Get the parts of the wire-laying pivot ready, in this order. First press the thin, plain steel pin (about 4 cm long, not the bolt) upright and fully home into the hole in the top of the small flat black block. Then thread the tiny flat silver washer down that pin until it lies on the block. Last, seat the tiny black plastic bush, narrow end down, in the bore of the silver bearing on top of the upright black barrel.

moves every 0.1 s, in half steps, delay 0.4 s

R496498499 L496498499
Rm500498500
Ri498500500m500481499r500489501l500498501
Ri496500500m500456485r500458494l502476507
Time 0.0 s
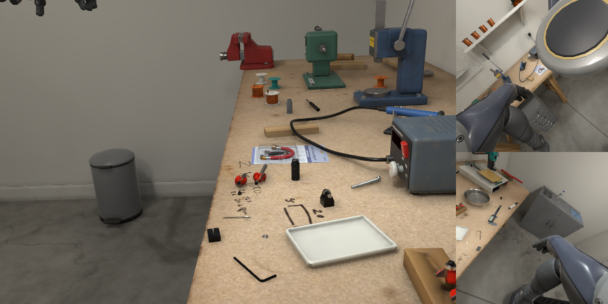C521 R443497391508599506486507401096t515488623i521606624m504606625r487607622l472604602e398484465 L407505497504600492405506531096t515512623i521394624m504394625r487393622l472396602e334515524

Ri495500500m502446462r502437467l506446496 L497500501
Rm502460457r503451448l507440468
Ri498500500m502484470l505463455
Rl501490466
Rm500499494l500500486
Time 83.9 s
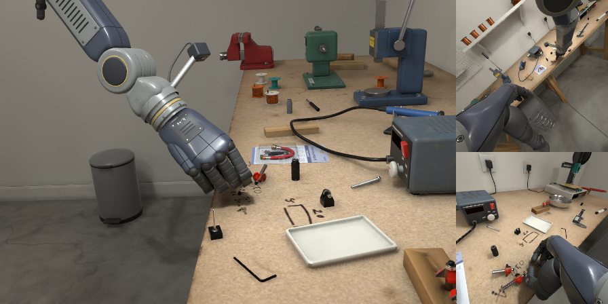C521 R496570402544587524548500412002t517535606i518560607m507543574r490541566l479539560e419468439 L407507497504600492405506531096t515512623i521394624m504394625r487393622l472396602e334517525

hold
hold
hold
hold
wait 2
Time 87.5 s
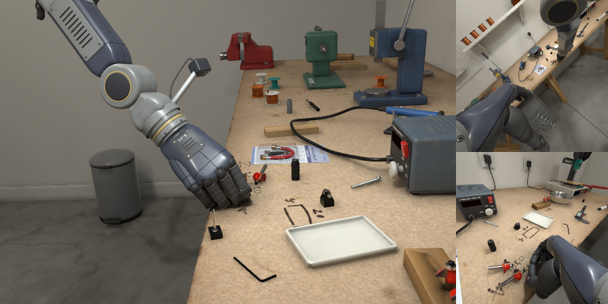C521 R496576402544587524548500412000t517538605i519553607m507543573r490541565l478539559e419473439 L407507496504600492405506531096t515512623i521394624m504394625r487393622l472396602e334517524

R498488499
R497492501
R497494501
hold
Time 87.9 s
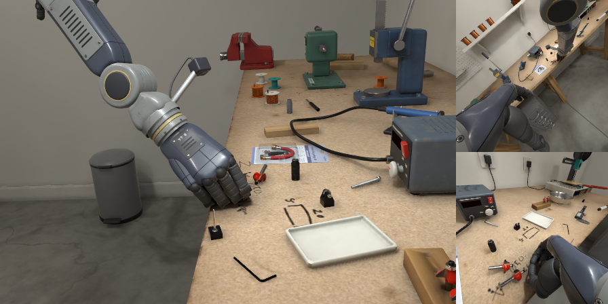C521 R496576402544587524548500412000t517539606i519553608m507543572r491541564l479539558e419473439 L407507496504600492405506531096t515512623i521394624m504394625r487393622l472396602e334517524

hold
hold
hold
hold
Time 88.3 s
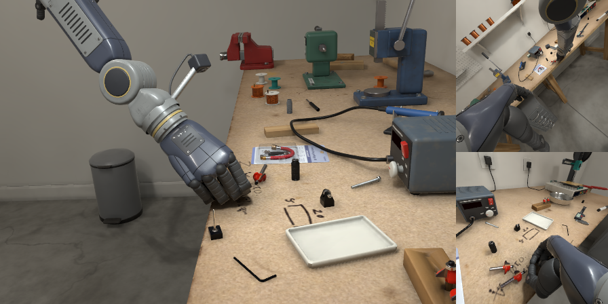C521 R496575402544587524548500412000t517539606i519553608m507543572r491541564l479539558e419472440 L407507496504600492405506531096t515512623i521394624m504394625r487393622l472396602e334517524

hold
R496490499
R496480499
R496464501
R496452501
R499444502493496502500
R503446503486492503500
R509458505479486505500
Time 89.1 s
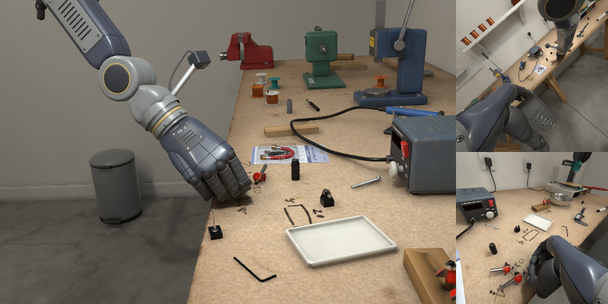C521 R496573402544587524548500412000t517539606i519553608m507543572r491541564l479539558e419470439 L407507496504600492405506531096t515512623i521394624m504394625r487393622l472396602e334517524

R514472507472482507500
R514486507468480507500
R514494509468480507500
R514496509469480508500
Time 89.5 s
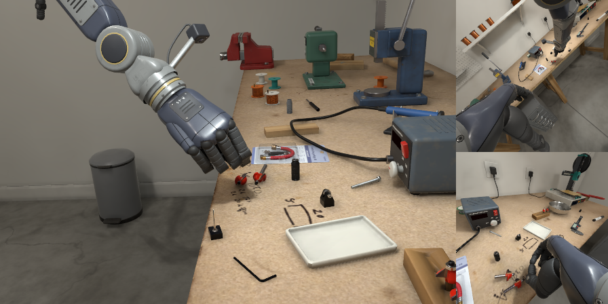C521 R497562402542588521551496414000t517539606i519553608m507543572r491541564l479539558e416463443 L407507496504600492405506531096t515512623i521394624m504394625r487393622l472396602e334517524

R514496509469480508500
R512498507468480507500
R512498509468480507500
R512496509469480508500
